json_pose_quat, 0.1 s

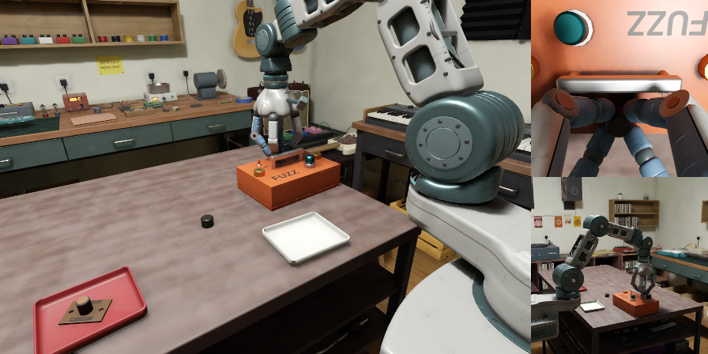R 635 -26 966, 0 0 -100, 69 72 0, 20, tips 0 -19 157, 19 0 157, 0 19 157, -20 0 157. Base. Camera 29 404 1222, 77 -50 -41, -55 -83 -3
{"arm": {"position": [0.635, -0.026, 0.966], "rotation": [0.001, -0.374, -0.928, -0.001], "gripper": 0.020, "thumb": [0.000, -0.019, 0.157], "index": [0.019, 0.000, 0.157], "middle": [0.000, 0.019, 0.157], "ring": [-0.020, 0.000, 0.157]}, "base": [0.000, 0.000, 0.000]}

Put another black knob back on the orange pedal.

{"arm": {"position": [0.634, -0.025, 0.963], "gripper": 0.005, "thumb": [0.000, -0.007, 0.151], "index": [-0.003, 0.001, 0.146], "middle": [0.000, -0.003, 0.145], "ring": [0.002, 0.001, 0.145]}}
